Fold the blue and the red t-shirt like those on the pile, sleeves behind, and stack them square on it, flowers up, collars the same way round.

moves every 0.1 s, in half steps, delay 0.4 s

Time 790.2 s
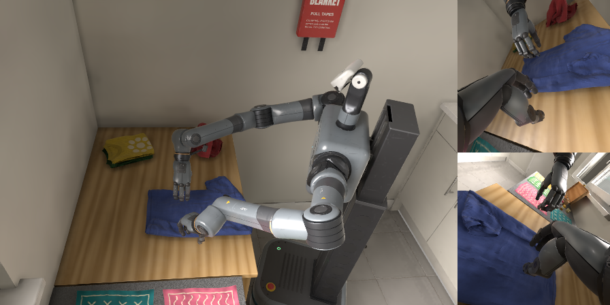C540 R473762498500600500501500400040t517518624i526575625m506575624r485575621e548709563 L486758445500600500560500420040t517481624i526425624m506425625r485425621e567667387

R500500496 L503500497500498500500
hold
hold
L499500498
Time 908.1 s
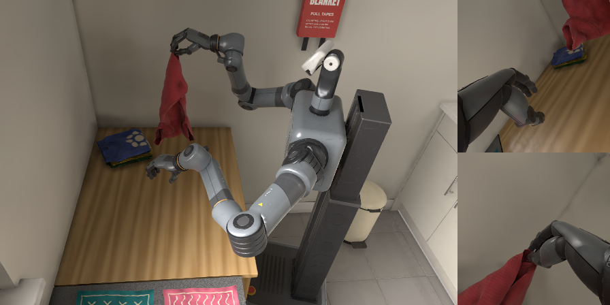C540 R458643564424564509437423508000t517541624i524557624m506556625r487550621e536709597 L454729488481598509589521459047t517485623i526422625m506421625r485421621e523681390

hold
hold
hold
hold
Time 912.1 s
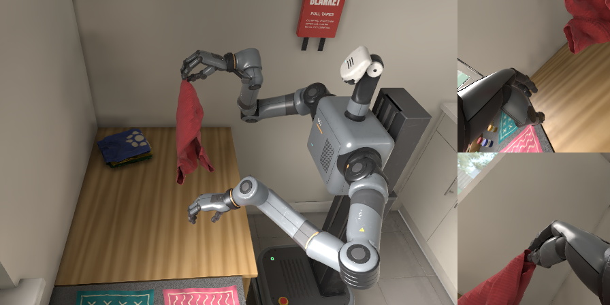C540 R474644517425565485437424487000t517541624i524557624m506556625r487550621e538709572 L494729443479598503597521489047t517485623i526422625m506421625r485421621e590681371

hold
hold
hold
hold
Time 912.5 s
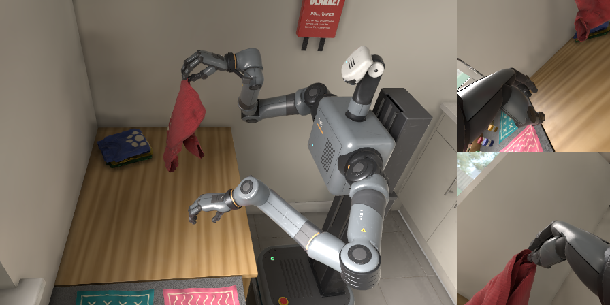C540 R474643517425564485437424487000t517541624i524557624m506556625r487550621e538709572 L494729443479598503597521489047t517485623i526422625m506421625r485421621e590682371

hold
L501496502502502504500
L502494504501506508500
L503490507503508512500
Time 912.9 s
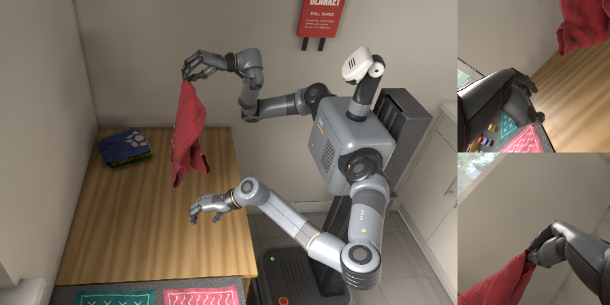C540 R475643516425564485437423487000t517541624i524557624m506556625r487550621e538709572 L494729442479598503597521489047t517485623i526422625m506421625r485421621e590682371

L502486510505510515500
L500484511506512519500
L501482513505514522500
L501480513506516524500
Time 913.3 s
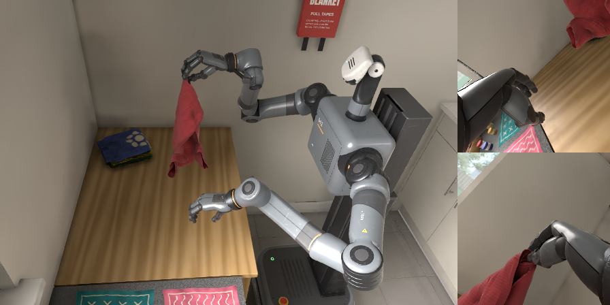C540 R474643516425564485437424487000t517541624i524557624m506556625r487550621e538709572 L494728443475597504596525487047t517485623i526422625m506421625r485421621e591682371

L501482513506516524500
L501482513506516524500
L502480514508516523500
L500480515508514523500
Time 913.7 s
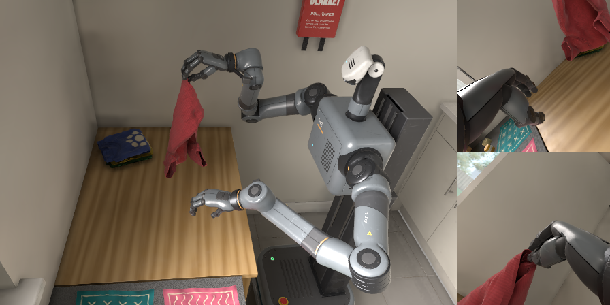C540 R474643517425564485437424487000t517541624i524557624m506556625r487550621e538709572 L494724446462592511589540479047t517485623i526422625m506421625r485421621e596683370

L500482513508514523500
L500482513510516522500
L500482513512516521500
L500480513512514521500
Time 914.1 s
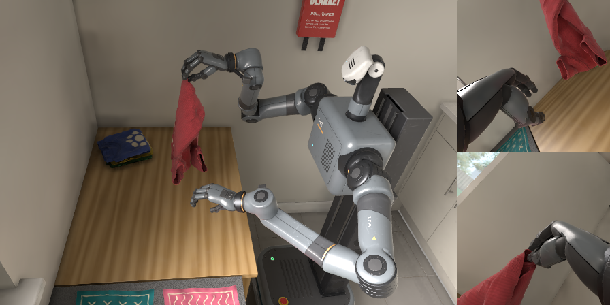C540 R474643516425564485437424487000t517541624i524557624m506556625r487550621e538709572 L494720449448583520578555471047t517485623i526422625m506421625r485421621e601687369

L500480513512514521500
L498480514513514523500
L498482514514512520500
L499482512513512518500
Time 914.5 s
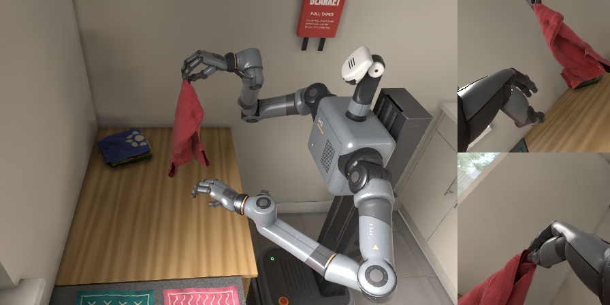C540 R474643516425564485437424487000t517541624i524557624m506556625r487550621e538709572 L494716453439572533564569467047t517485623i526422625m506421625r485421621e606698371

L499484512510512517500
L500490509508508512500
L498492505506504508500
L499494503502502505500
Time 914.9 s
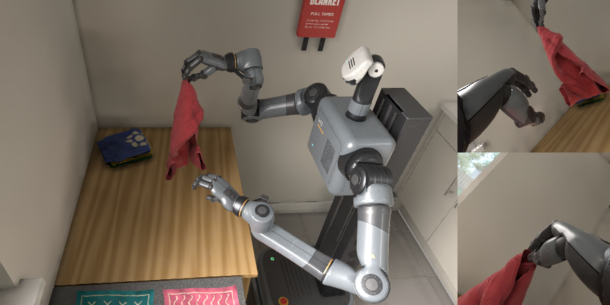C540 R474643516425564485437424487000t517541624i524557624m506556625r487550621e538709572 L493711456432559545549581469047t517485623i526422625m506421625r485421621e610715379

L501498502
hold
hold
hold
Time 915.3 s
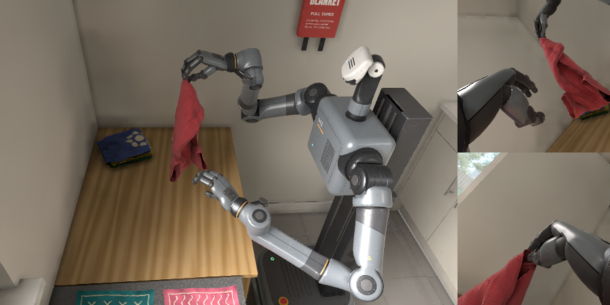C540 R474643516425564485437424487000t517541624i524557624m506556625r487550621e538709572 L493708457430550551540587470047t517485623i526422625m506421625r485421621e611725386

hold
L501500502
hold
hold
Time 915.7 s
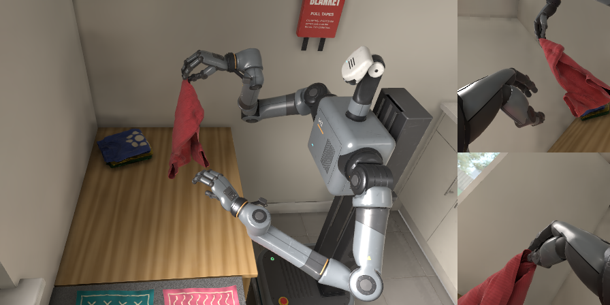C540 R474643516425564485437424487000t517541624i524557624m506556625r487550621e538709572 L493708458430550551540587470047t517485623i526422625m506421625r485421621e611725386

hold
hold
hold
hold
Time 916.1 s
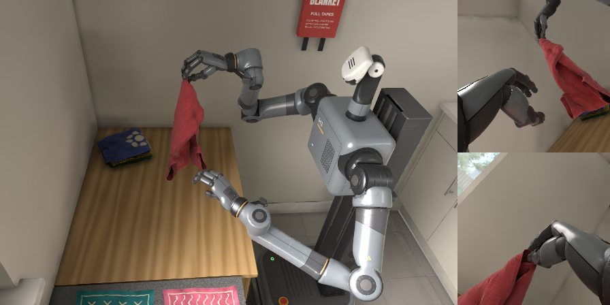C540 R474643516425564485437424487000t517541624i524557624m506556625r487550621e538709572 L493708458430550551540587470047t517485623i526422625m506421625r485421621e611725386

hold
hold
hold
hold
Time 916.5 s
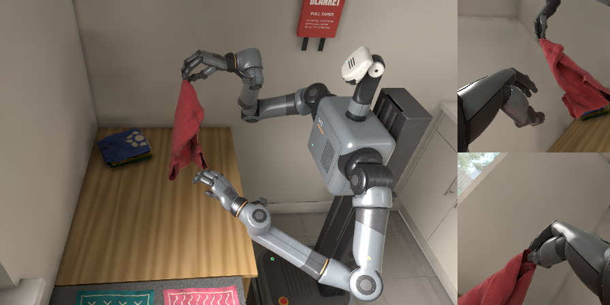C540 R474643516425564485437424487000t517541624i524557624m506556625r487550621e538709572 L493708458430550551540587470047t517485623i526422625m506421625r485421621e611725386

hold
hold
hold
hold
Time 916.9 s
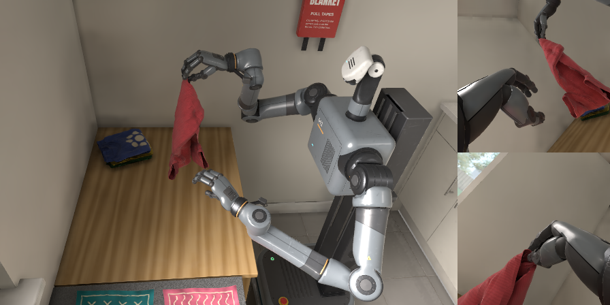C540 R474643516425564485437424487000t517541624i524557624m506556625r487550621e538709572 L493708458430550551540587470047t517485623i526422625m506421625r485421621e611725386

hold
hold
hold
hold
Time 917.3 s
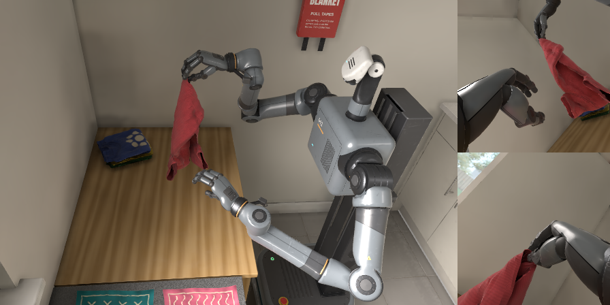C540 R474643516425564485437424487000t517541624i524557624m506556625r487550621e538709572 L493708458430550551540587470047t517485623i526422625m506421625r485421621e611725386

hold
hold
hold
hold
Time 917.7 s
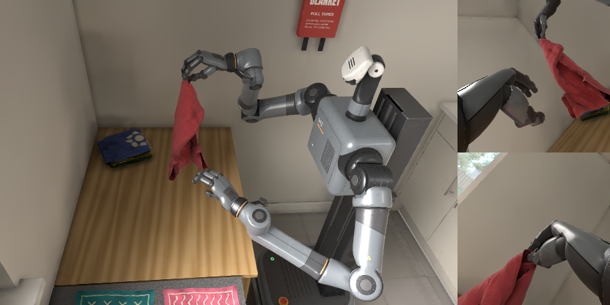C540 R474643516425564485437424487000t517541624i524557624m506556625r487550621e538709572 L493708458430550551540587470047t517485623i526422625m506421625r485421621e611725386

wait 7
L501498502499496498500t500498500i500501500m500501500r500503500
L501494506498492496500t500494500i500503500m500502500
L500492511498486495500t500498500i500502500m500503500r500502500
L500490513497480493500t500495500i500503500
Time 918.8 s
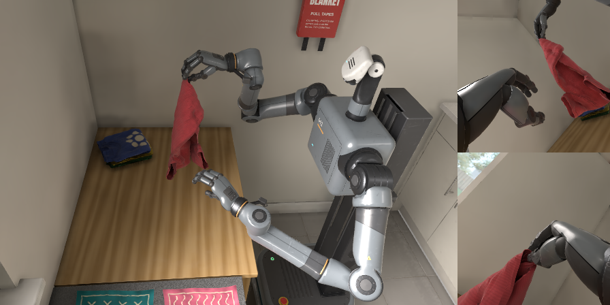C540 R474643516425564485437424487000t517541624i524557624m506556625r487550621e538709572 L493708458430550551540587470047t517485623i526422625m506421625r485421621e611725386

L499486518496476491500t500501500i500501500e472466477
L498484521496474491500e461458476
L498484521494472492500i500499500e451464485
L499484522494472492500e448480497
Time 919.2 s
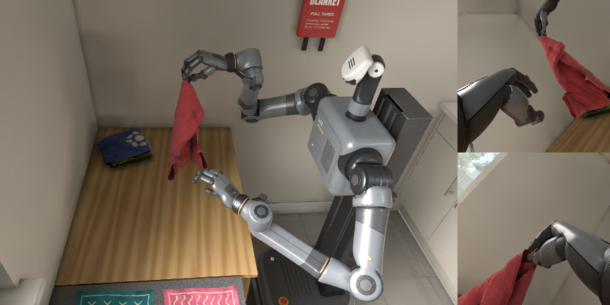C540 R474643516425564485437424487000t517541624i524557624m506556625r487550621e538709572 L493708459429552546544585472042t517481623i526424625m506423625r485424621e611723385

L500486524497474499500e455510518
L501486526500476511500
L502484530502476519500
L503484531503478521500
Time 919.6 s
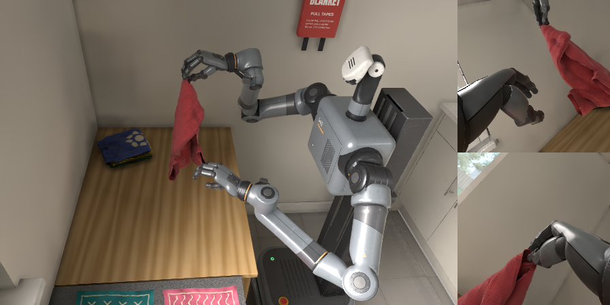C540 R474643516425564485437423487000t517541624i524557624m506556625r487550621e538709572 L492705463425558530554581479041t517482623i526425625m506424625r485424621e603716380

L505484535503478521500
L506484537501478522500e472538559
L505484540501478522500e469530558
L505486540503480521500e470526560
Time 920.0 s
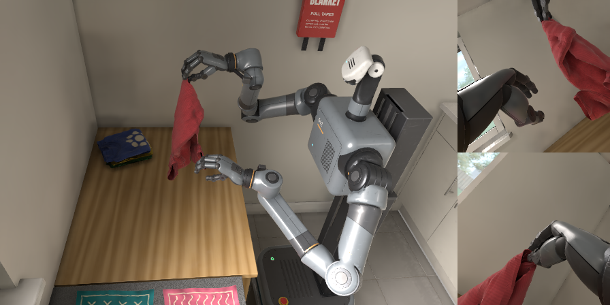C540 R474643516425564485437424487000t517541624i524557624m506556625r487550621e538709572 L492701468417554515553584489042t517482623i526424625m506424625r485424621e595723388

L506490541502486523500e476518548
L506490541499490527500
L506492541498494529500
L507494545498496529500
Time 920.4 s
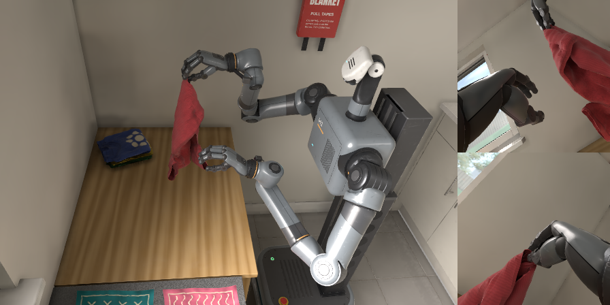C540 R474643517425564485437424487000t517541624i524557624m506556625r487550621e538709572 L493697475408539501539592498042t517482623i526424625m506424625r485424621e589732401

L508496547496494530500
L506494548496494530500
L502494548498496529500
L499494547498496529500
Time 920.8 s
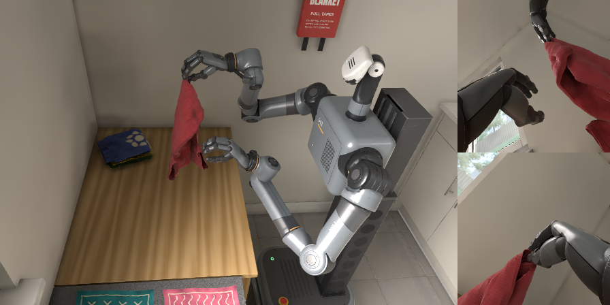C540 R474643517425564485437424487000t517541624i524557624m506556625r487550621e538709572 L494694484402521493521598501042t517482623i526424625m506424625r485424621e584735410

L495494546497496528500
L490492546497496528500
L488490545496498530500
L486490546495500528500
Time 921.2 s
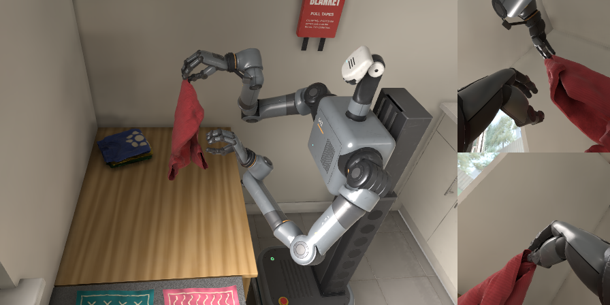C540 R474643517425564485437424487000t517541624i524557624m506556625r487550621e538709572 L495692495401497488497600499042t517482623i526424625m506424625r485424621e577734418

L486490542496500526500
L488490536497500523500
L492492526497500517500
L495494518496500511500
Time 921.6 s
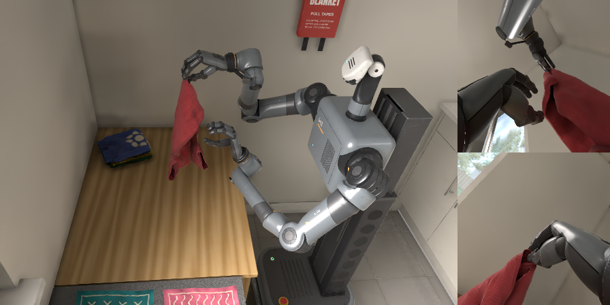C540 R474643517425564485437424487000t517541624i524557624m506556625r487550621e538709572 L493690505404475486475597497042t517482623i526424625m506424625r485424621e568731428

L497498508498502505500
hold
L500500500
hold
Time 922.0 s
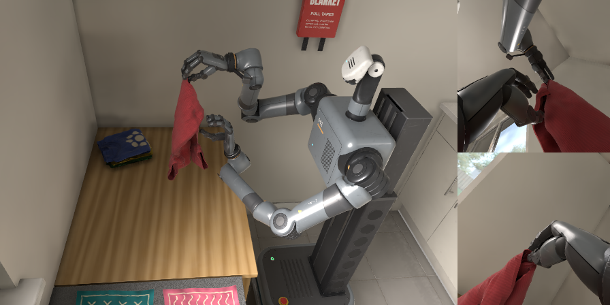C540 R474643517425564485437424487000t517541624i524557624m506556625r487550621e538709572 L491688513410458486459591494042t517482623i526424625m506424625r485424621e562726436

hold
L497498499
L495494498
L492490497
L490488498
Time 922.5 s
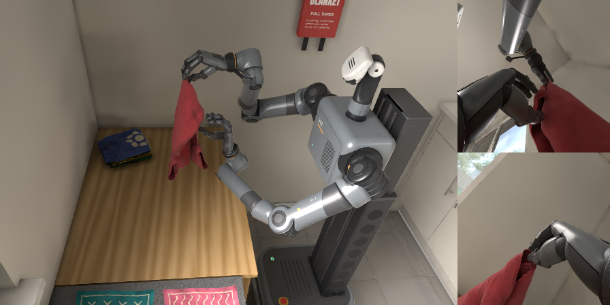C540 R474643517425564485437424487000t517541624i524557624m506556625r487550621e538709572 L490687514411456487456590494042t517482623i526424625m506424625r485424621e561725437

L490486498
L492484497
L495482498
L496480500
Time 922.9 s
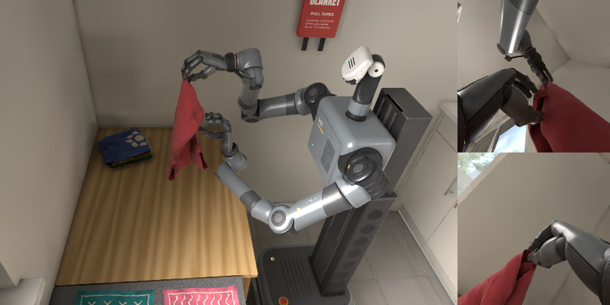C540 R474643517425564485437424487000t517541624i524557624m506556625r487550621e538709572 L489686514411456487457590494042t517482623i526424625m506424625r485424621e560725437

L497480499
L497480499
L497480499
L500482500
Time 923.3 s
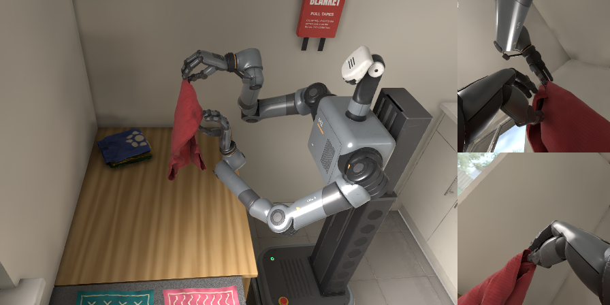C540 R474643517425564485437424487000t517541624i524557624m506556625r487550621e538709572 L487683513411456487457590494042t517482623i526424625m506424625r485424621e559724437

L500488500
L500492500
hold
hold
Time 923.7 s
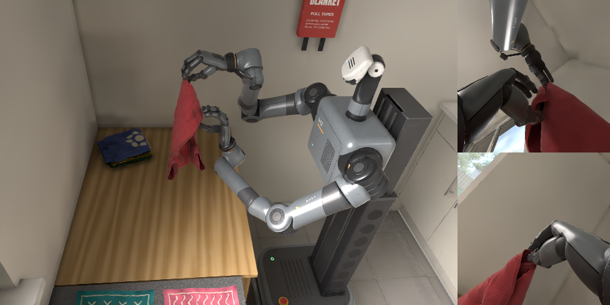C540 R474643517425564485437424487000t517541624i524557624m506556625r487550621e538709572 L487678513411456487457590494042t517482623i526424625m506424625r485424621e558722437

hold
hold
hold
L501500497
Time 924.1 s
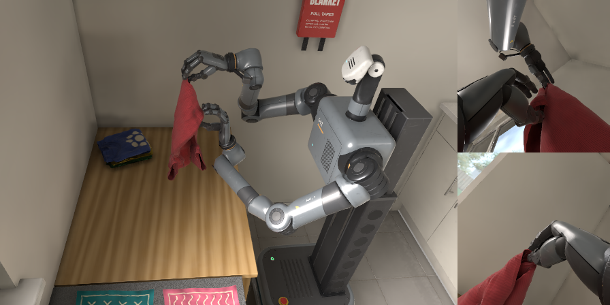C540 R474643517425564485437424487000t517541624i524557624m506556625r487550621e538709572 L487677513411456487457590494042t517482623i526424625m506424625r485424621e558722437

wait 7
Lt500499500i500502500m500502500r500501500
Lt500495500i500505500m500506500r500504500
hold
Li499505500m500506500r500504500
Lt500496500i499505500m500506500r500504500
Li499505500m500506500r500504500
Lt500496500i499506500m500506500r500504500
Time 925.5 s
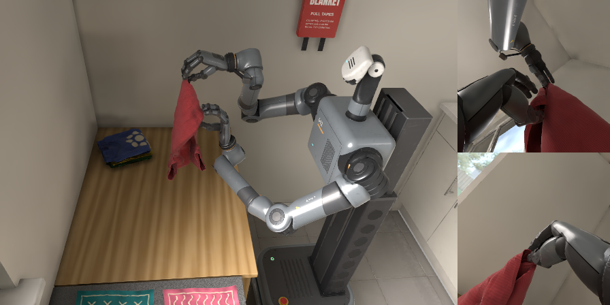C540 R474643517425564485437424487000t517541624i524557624m506556625r487550621e538709572 L487677513411456487457590494039t517481623i526426625m506426625r485425621e558722436

Lt500496500i499506500m500506500r500504500
Lt500496500i499506500m500506500r500504500
Lt500496500i499506500m500506500r500504500
Lt500496500i499506500m500506500r500504500
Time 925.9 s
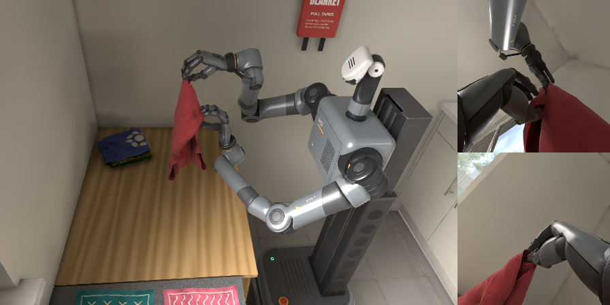C540 R474643517425564485437424487000t517541624i524557624m506556625r487550621e538709572 L487677513411456487457590494027t517476623i525432625m506434625r485430621e558722436

Lt500496500i499506500m500506500r500504500
Lt500496500i499506499m500506499r500504500
Lt500495500i499507499m500506499r500504500
Lt500495500i499506500m500506500r500504500
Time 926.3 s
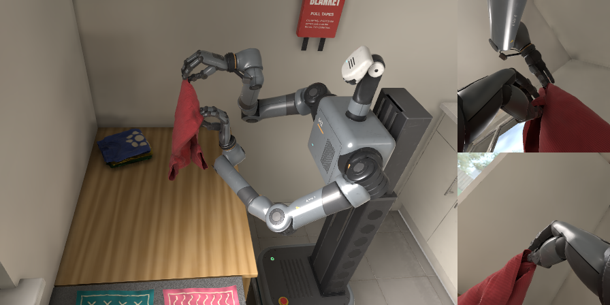C540 R474643517425564485437424487000t517541624i524557624m506556625r487550621e538709572 L487677513411456487457590494015t517472624i525439625m506441625r486435621e558722436

Lt500495500i500505500r500504500
Lt500495500i500504499m500503500r500504500
Lt500494500r500504500
Lt500495499i500502499r500505500
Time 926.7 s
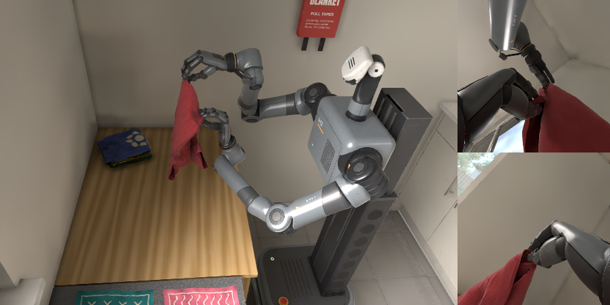C540 R474643517425564485437424487000t517541624i524557624m506556625r487550621e538709572 L487677513411456487457590494003t517467624i524447625m506448624r486439621e558722436

Lt501485495i499507497m500505497r501508500
Lt503473489i499514494m500508495
Lt505462482i498520490m500511494
hold
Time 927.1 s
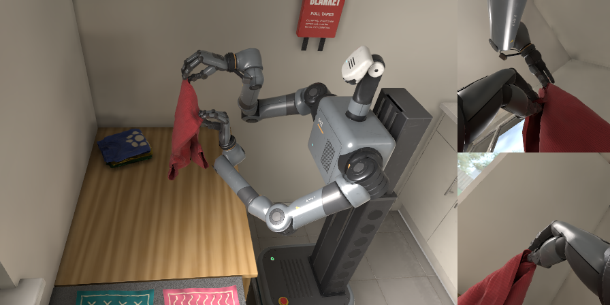C540 R474643517425564485437424487000t517541624i524557624m506556625r487550621e538709572 L487677513411456487457590494000t516466625i524451624m506451625r487444621e558722436

hold
Lm500511494
hold
hold
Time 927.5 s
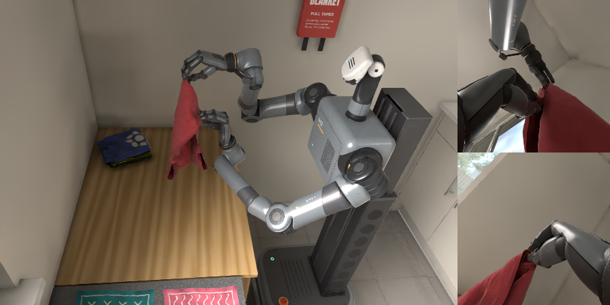C540 R474643517425564485437424487000t516541624i524557624m506556625r487550621e538709572 L487677513411456487457590494000t516465624i524452624m506452625r487452621e558722436

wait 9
L501498493501500497500
R500500500500498500500 L500494485501504493500
L499488474501506488500
R502500499500496500500 L500482467501508484500
L500478461502512479500
R501500502500496500500 L499476459501514478500
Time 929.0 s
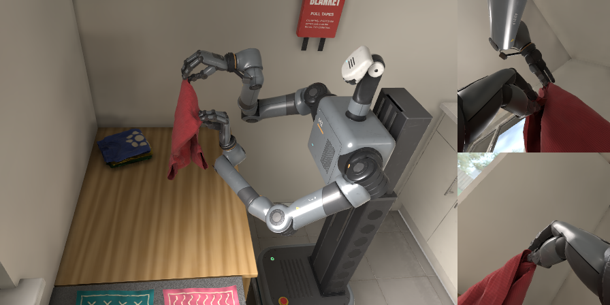C540 R474643517425564484437424487000t517541624i524557624m506556625r487550621e538709572 L487676512410458488458591494000t516464624i524451625m506452625r487452621e558722436

R501502502500496500500 L498476461501514478500
R500502500500494500500 L495474465501512478500
R500500500500494500500 L495476469499512478500
R501500502500494500500 L494474472498514477500
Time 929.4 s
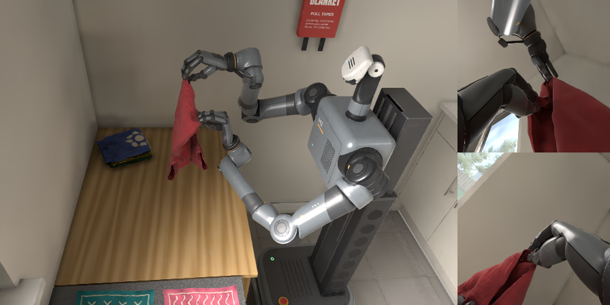C540 R474643517426564483437424485000t517541624i524557624m506556625r487550621e538709572 L486673505405470494470595498000t515464624i524451625m506452625r487452621e561724427

R501502502500494500500 L493474470498514477500e511494466
R502502499500494500500 L494474472496512477500e507492468
R502502499501494502500 L495474474496512477500
R501502502501496502500 L494474476496512477500
